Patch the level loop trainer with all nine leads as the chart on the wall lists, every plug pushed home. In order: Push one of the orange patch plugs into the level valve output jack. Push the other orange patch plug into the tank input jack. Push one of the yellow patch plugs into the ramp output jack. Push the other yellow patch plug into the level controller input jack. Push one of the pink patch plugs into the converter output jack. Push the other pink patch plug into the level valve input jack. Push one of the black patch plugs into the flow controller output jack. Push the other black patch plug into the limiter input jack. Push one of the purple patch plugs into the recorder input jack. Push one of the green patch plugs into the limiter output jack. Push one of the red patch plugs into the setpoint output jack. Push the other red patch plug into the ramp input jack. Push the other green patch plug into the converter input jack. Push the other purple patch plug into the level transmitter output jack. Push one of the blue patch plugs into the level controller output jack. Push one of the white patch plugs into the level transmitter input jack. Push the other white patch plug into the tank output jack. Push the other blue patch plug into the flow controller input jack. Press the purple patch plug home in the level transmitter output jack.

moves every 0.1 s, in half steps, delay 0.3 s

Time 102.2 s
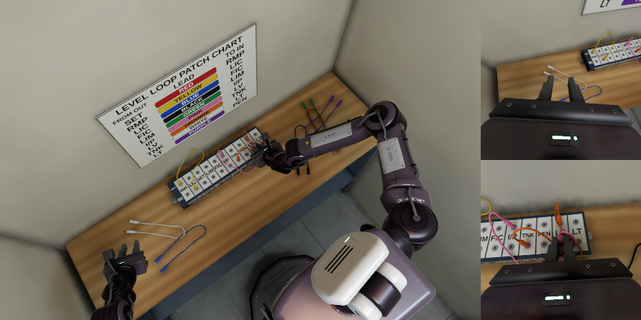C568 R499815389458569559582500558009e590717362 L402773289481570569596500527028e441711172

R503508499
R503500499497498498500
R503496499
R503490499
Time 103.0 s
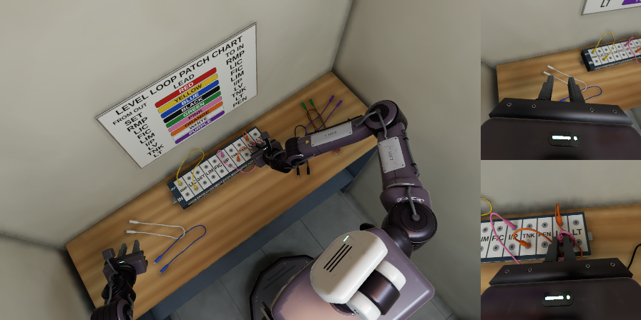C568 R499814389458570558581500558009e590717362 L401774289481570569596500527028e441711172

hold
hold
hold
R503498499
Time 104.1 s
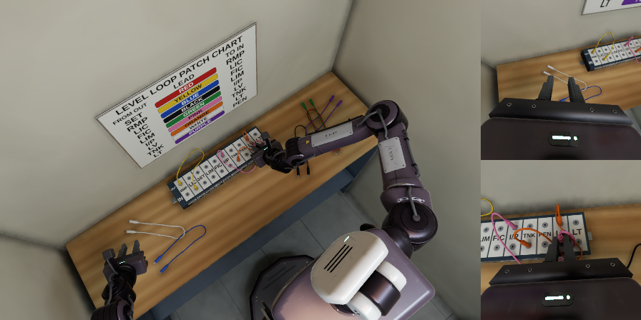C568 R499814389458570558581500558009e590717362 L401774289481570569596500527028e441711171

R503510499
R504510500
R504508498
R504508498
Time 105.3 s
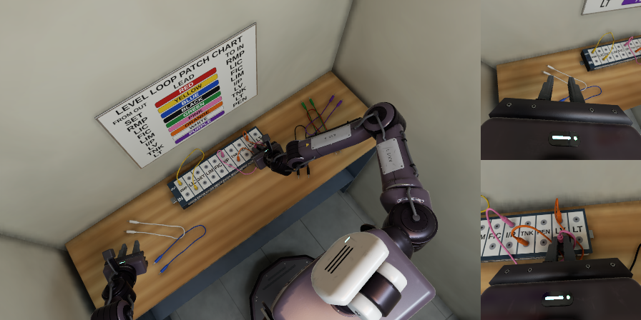C568 R499817389458569559581500558009e589719362 L401774289481570569596500527028e441711172

R509524496
R510528494
R510532494
R510534494
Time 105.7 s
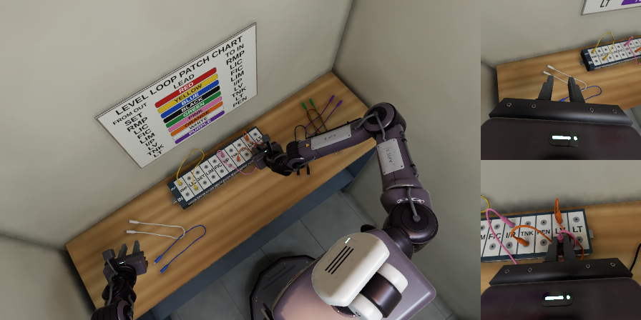C568 R499817389458568559582500558009e589719362 L402774289481570569596500527028e441711172

R511532493
R510524494
R509520496
R506512497
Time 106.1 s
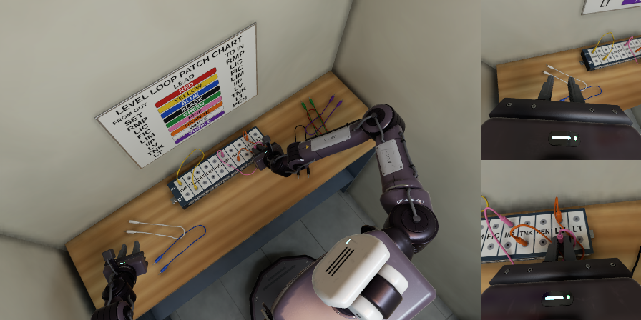C568 R499818389457567560582500558010e589720361 L401774289481570569596500527028e441711172

R506506497
R506504497
hold
hold
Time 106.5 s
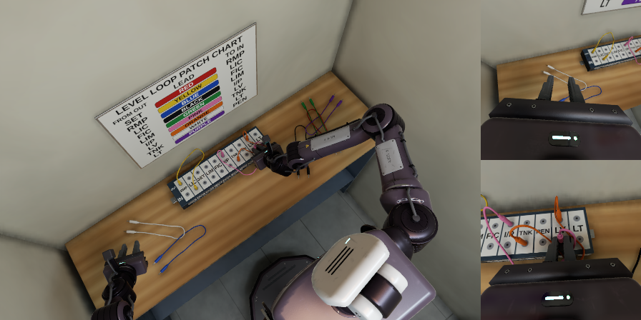C568 R499818389458569559581500558010e589720361 L401774289481570569596500527028e441711172

R505500499
R503498499500500500511
R503498499502500501500
hold
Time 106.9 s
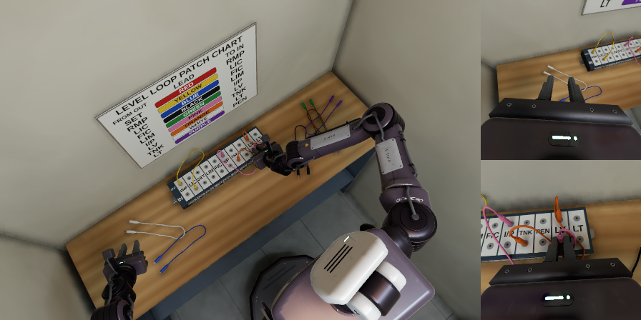C568 R499818389458569559581500558010e589719361 L401774289481570569596500527028e441711171

hold
R503498499
R508488493e499488502
R513474485e514482504
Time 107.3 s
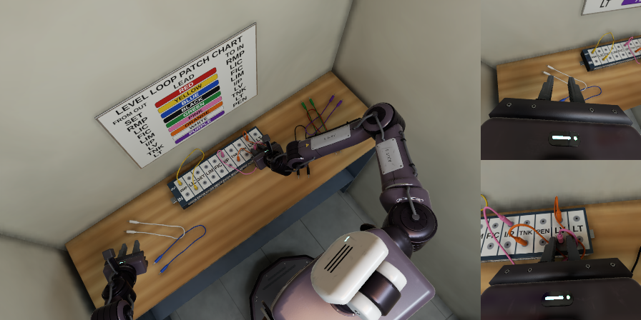C568 R499818389458569559581500558021e589719361 L402774289481570569596500527028e441711171

R526450471e533476503
R536430458496500500508
R542428455480504502500
R545442459464508507500
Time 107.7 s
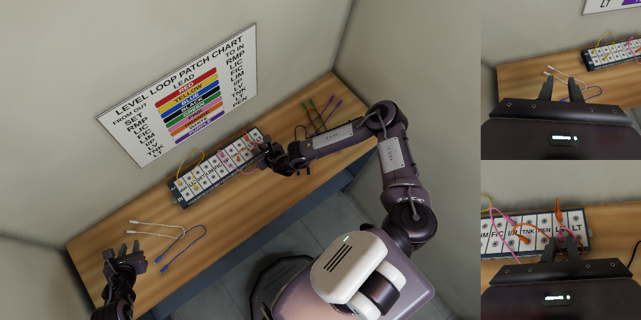C568 R501814387458569559581500558021e590717362 L401774289481570569596500527028e441711171

R546462469454510508500
R547480479450510506500
R550492485450512503500
R554498487449514501500
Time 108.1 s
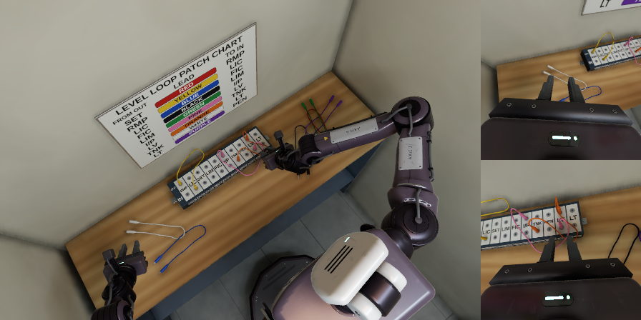C568 R509800377457577547583514554029e605711361 L402773289481570569596500527028e442711171

R555500488450514499500
R556500491449514496500e527488490
R556500491450514494500
R556502491451514493500
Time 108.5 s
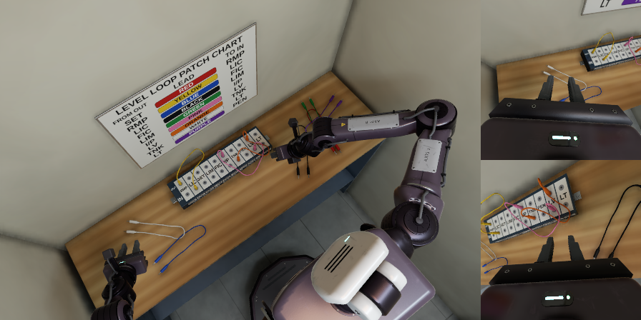C568 R519799374458588523586532539029e618708356 L401774289481570569596500527028e441711172

R556506491451516488500
R554508490452516486500
R550514490453514485500
R547520490453512482500
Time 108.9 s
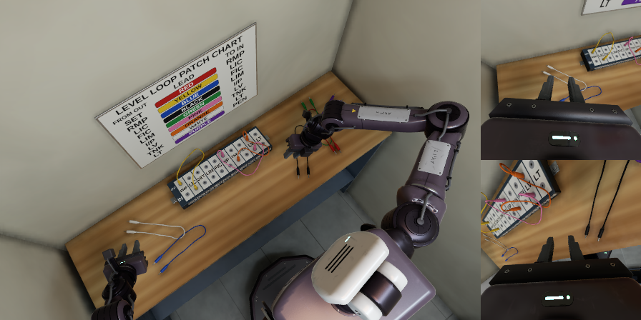C568 R531799372461592493591539516029e623707354 L402774289481570569596500527028e441711172

R543528490455512478500
R538536490456512477500
R535542488457512475500
R530542492459510474500e393530521
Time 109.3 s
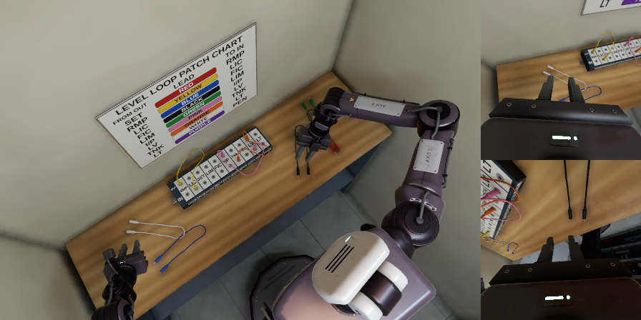C568 R543803370470587460596528490029e619708356 L402774289481570569596500527028e441711172

R524536495472506481500e407526513
R515524497485504489500
R512514495494502494500
R509506496
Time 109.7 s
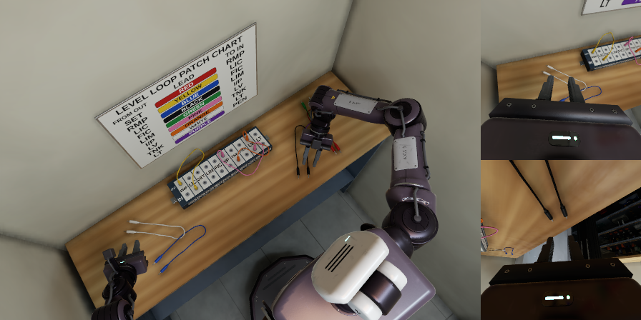C568 R550812368481575436597505476029e602714361 L402774289481570569596500527028e441711171

R504502498
hold
hold
hold
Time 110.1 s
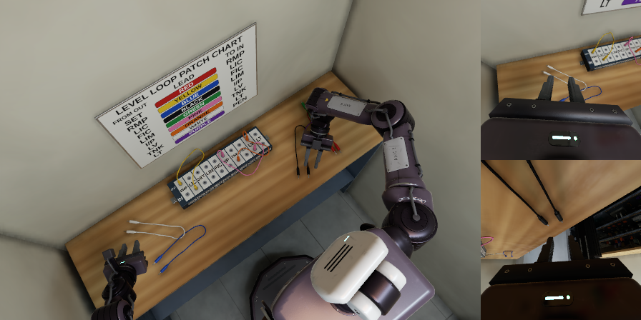C568 R552815368483572433597500475029e595717362 L402774289481570569596500527028e442711171

R503498499
hold
hold
hold
hold
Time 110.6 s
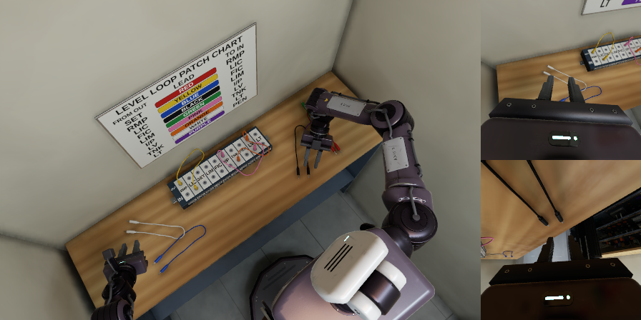C568 R551815368483572433597500475029e594717362 L401774289481570569596500527028e441711171

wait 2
R500498496
hold
R501500498
hold
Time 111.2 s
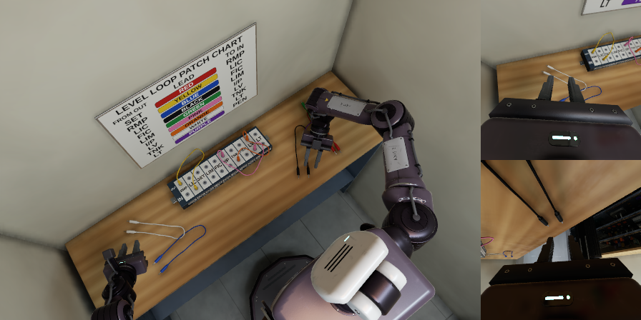C568 R551815368483572433597500475029e594717362 L401774289481570569596500527028e441711171

hold
R502508497498486499493
R504518498498470499500
R500528500500468500500
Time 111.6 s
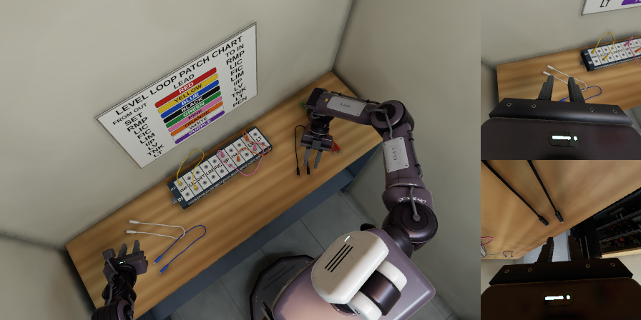C568 R551815368483572433597500475029e594717362 L402774289481570569596500527028e441711171

R499538502500472500500
R503544499500480500500
R503542499502490501500
R506532497502496501500
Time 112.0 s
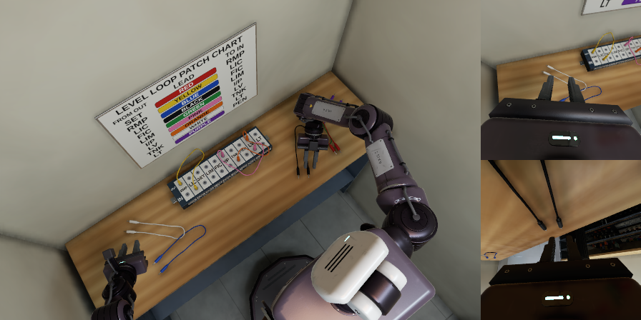C568 R551820368496572430600500494022e580719361 L401774289481570569596500527028e441711171

R505522496
R504510498500500500500
hold
R501504498500500500478
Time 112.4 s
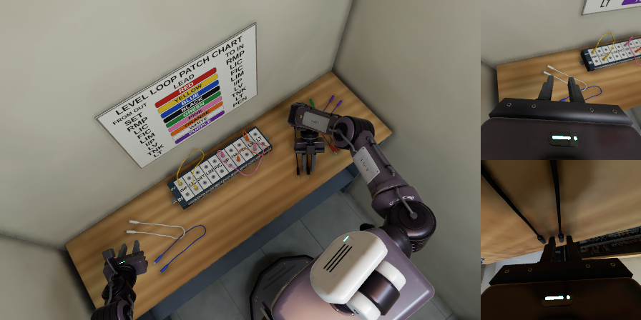C568 R551829368501572430600500502022e570727357 L402774289481570569596500527028e442711171

hold
hold
hold
hold
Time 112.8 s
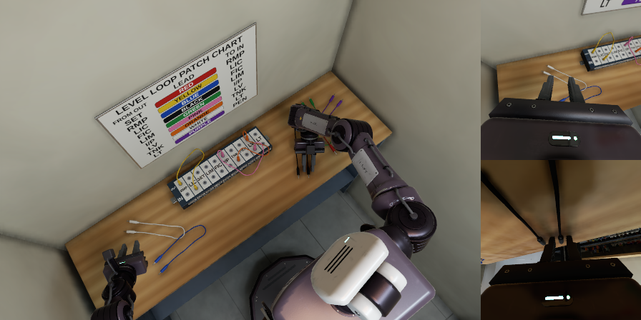C568 R551829368501571430600500502022e569728357 L401774289481570569596500527028e441711172

hold
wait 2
R502488497
R499468495502500501500
R492446491508500507500
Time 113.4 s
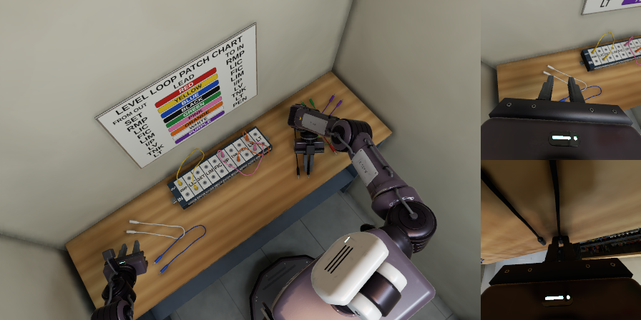C568 R551829368501571430600500502009e569728357 L401774289481570569596500527028e441711172

R483430486515498513500
R472424481524496518500
R460424477531494522500
R447430472537492524500
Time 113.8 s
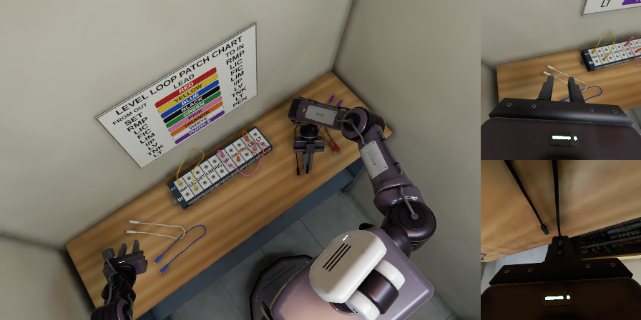C568 R549821367499575433600503502009e576721360 L401774289481570569596500527028e442711171

R436438467539492525500
R427454462540490523500
R419472460538490522500e510486499
R416488458539490520500e485494505
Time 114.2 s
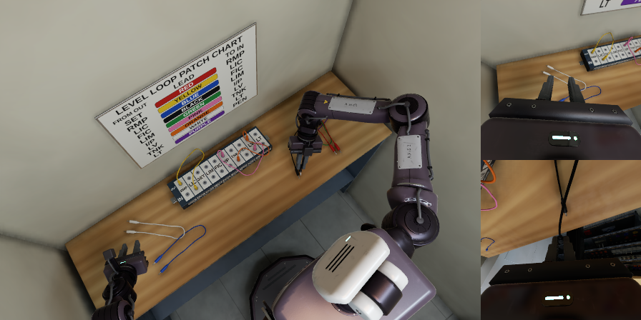C568 R539805362489588454598518510009e602709361 L402773289481570569596500527028e442711171

R414500457542490520500e465500508
R414504457543490518500
R416502458544490516500
R416502461545490514500
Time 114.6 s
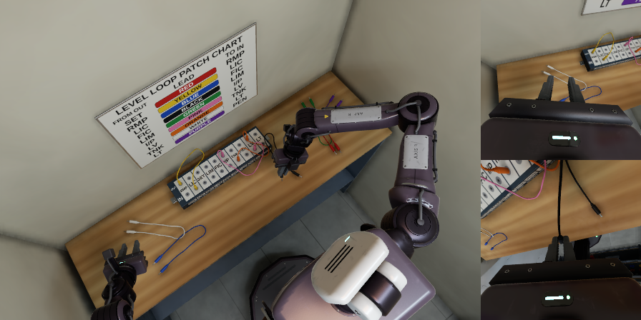C568 R520800354477596481593527524009e606706360 L401774289481570569596500527028e441711172

R414502462546490513500
R413500471546490508500e373506491
R411500486546490508500e371502479
R414496513547492506500e384502470
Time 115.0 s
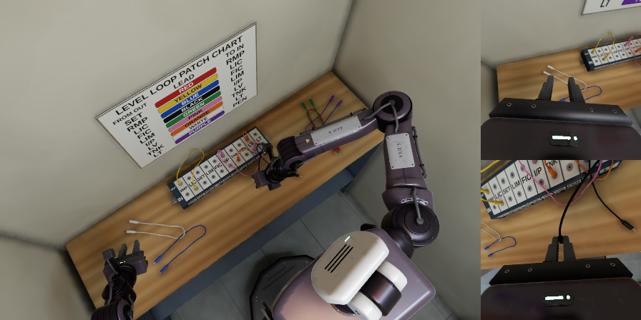C568 R501801346467594511588526541009e591707363 L401774289481570569596500527028e441711172

R425494547547494506500e411502470
R437494570544494504500
R449494577536494502500
R462496566525496501500
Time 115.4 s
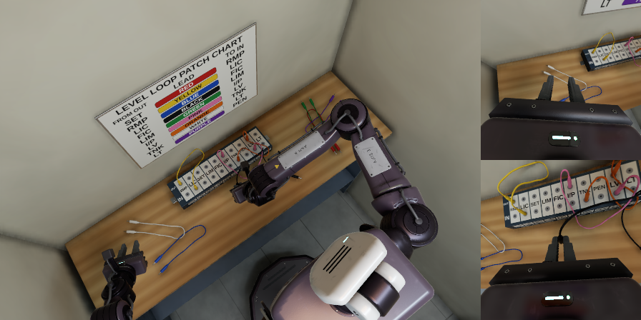C568 R481801345461583540583513554009e565708359 L401774289481570569596500527028e441711171

R476496546513500501500
R488498525504500500500
R497498510
R501498503
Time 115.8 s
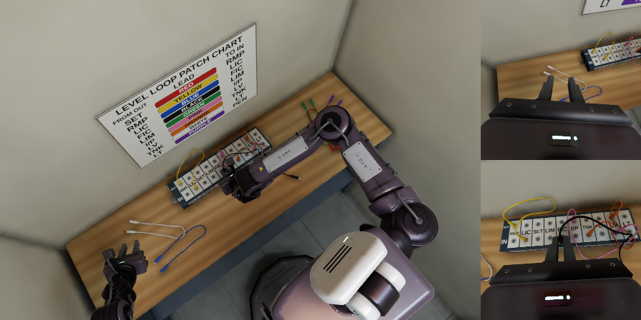C568 R470800360459571557581501558009e554708354 L401774289481570569596500527028e441711172

hold
hold
hold
hold
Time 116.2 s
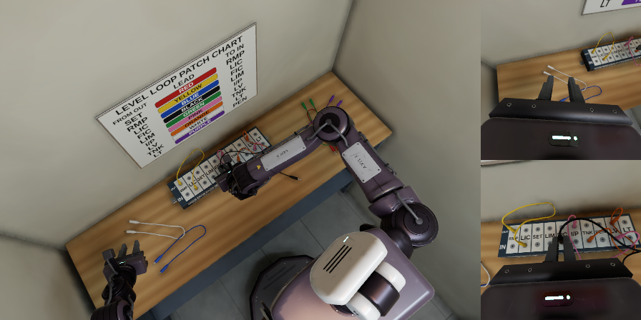C568 R468800362459570558581500558009e553708354 L401774289481570569596500527028e441711171

hold
R506498501
hold
hold
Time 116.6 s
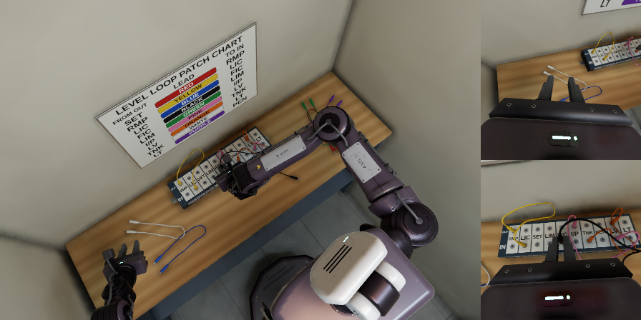C568 R468800362459571558581500558009e553708354 L401774289481570569596500527028e441711171

hold
hold
R492516514502500501500
R480532530
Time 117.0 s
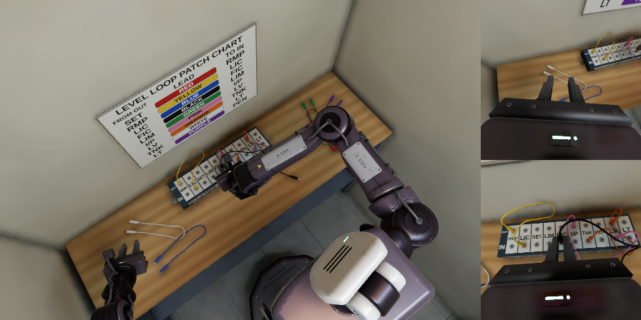C568 R468800363459571558581500558009e554708354 L401774289481570569596500527028e441711171

R476538537502500501500
R476536537
R475530536
R476520537e477512484
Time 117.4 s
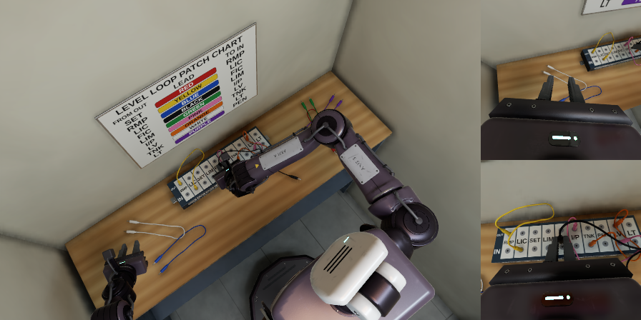C568 R466804366459570558582500558009e552710353 L401774289481570569596500527028e441711171

R483514525
R492510514
R500508504
R503508502
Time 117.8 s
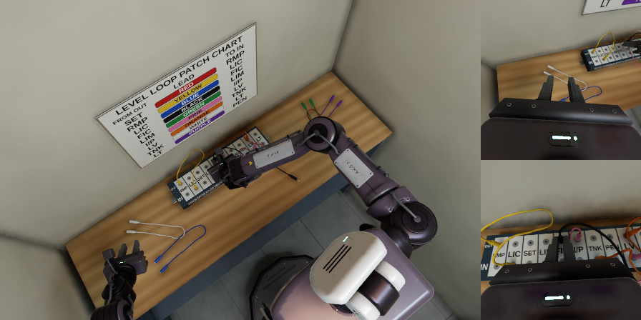C568 R460811375459570559582500558009e548714350 L401774289481570569596500527028e441711171

R504508500
R504510498
R504516498
R506520497
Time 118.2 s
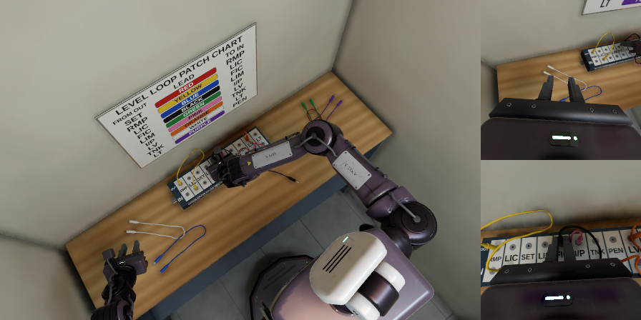C568 R459814377459570559582500558009e546715349 L401774289481570569596500527028e442711171

R505516499
hold
hold
R506518497
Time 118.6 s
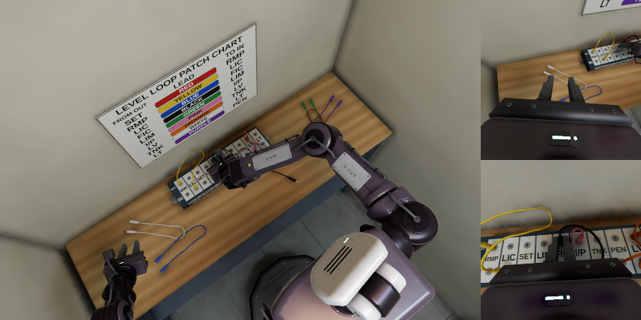C568 R459816377458569559582500558009e546717349 L402774289481570569596500527028e441711171

R506524497e502522497
R506526497e505530496
R506526497e502522497
R507524495e500518496
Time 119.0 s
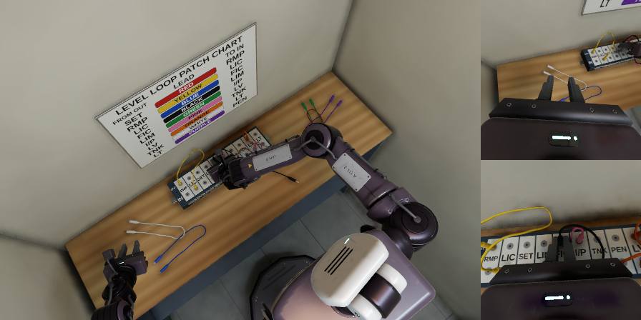C568 R459816377458568560582500558009e546718349 L402774289481570569596500527028e441711172

hold
R506524497
R505522499
R504516500
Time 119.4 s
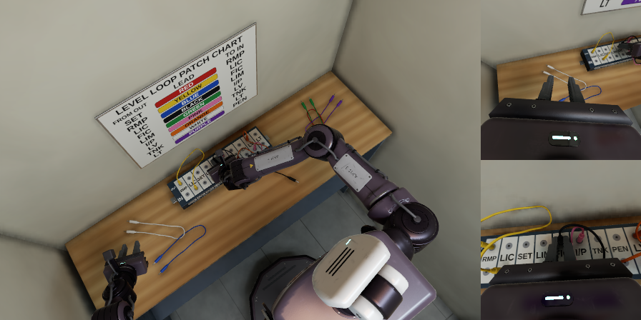C568 R459817377458567560582500558009e547721349 L402773288481570569596500527028e441711172

R503508499
R503506499
hold
hold
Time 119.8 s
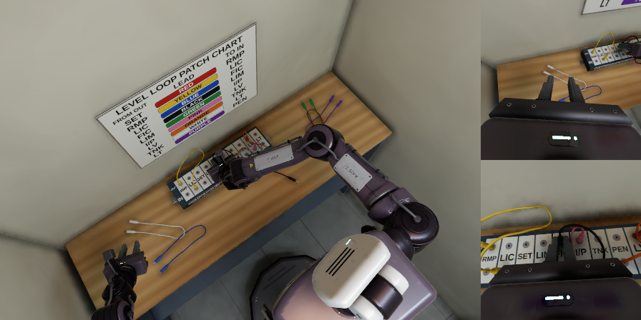C568 R459817377458568560582500558009e547721349 L402774288481570569596500527028e441711172

hold
R503502499500500500500
R503498499500500500512
R503498499500500500500
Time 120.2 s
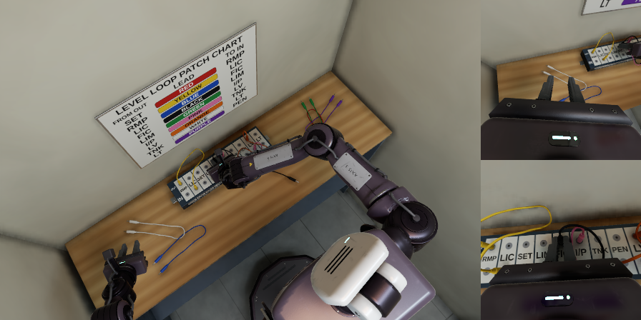C568 R459817377458569559582500558009e547720349 L402774289481570569596500527028e441711172

hold
hold
hold
hold
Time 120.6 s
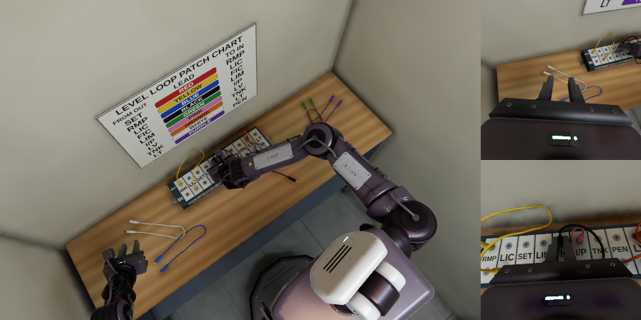C568 R459817377458569559582500558009e548720349 L401774289481570569596500527028e441711172

hold
hold
R504496498
R509486492
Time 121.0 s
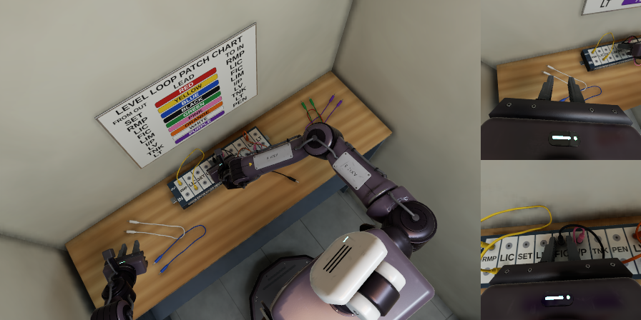C568 R459817377458569559582500558020e548720349 L401774289481570569596500527028e441711171

R516472484
R527446469
R538426458499500497508
R553424452493498484500
R568436458486494469500e521456516
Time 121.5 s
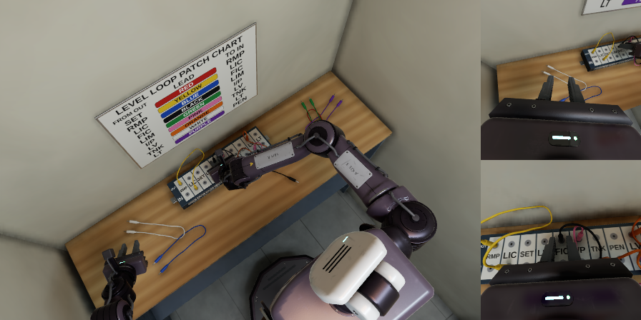C568 R460814375458569559582500558021e549718350 L401774289481570569596500527028e441711171

R579460474481492461500
R589484487477492459500
R595498495476490458500
R596500498474490457500
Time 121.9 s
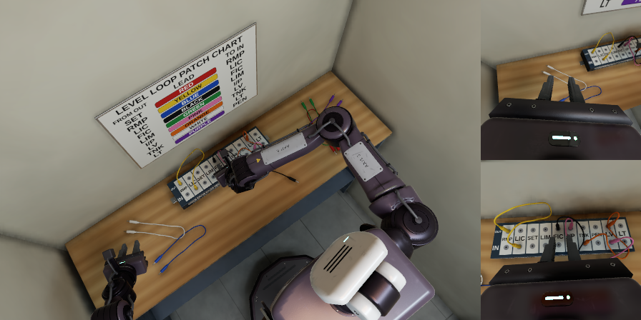C568 R471799365465576554580494560021e556709355 L402774289481570569596500527028e442711171

R597500496473490459500e522468506
R597500496472488461500e519460504
R597500496471488462500e513462501
R597500496470488464500e508462498
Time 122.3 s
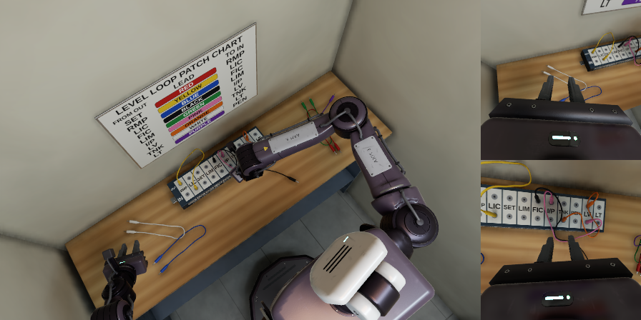C568 R487797363484590540572483567029e563704358 L401774289481570569596500527028e441711172

R594506497467488465500e502472497
R590516496466488467500e497494498
R581534496465488468500
R572550495464488470500
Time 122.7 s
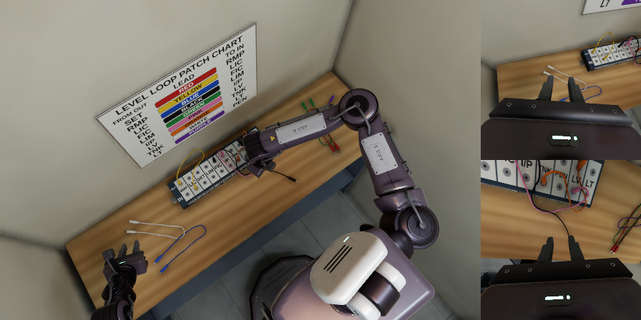C568 R510797362511598517559480578029e567695359 L401774289481570569596500527028e442711171

R560560496466488471500
R553560496468490475500
R538548494478494485500
R525530496491496492500
